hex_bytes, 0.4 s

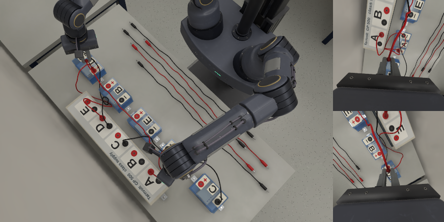R -297 878 471, -6 99 -12, -95 -10 -30, 11. L 19 878 67, -4 100 -2, 60 4 80, 11. Base. Camera 1131, 0 96 29, 100 0 0

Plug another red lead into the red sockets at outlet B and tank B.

8EC7039ED860B78981FFFCD570C94A7DEC3574AFFB800800800
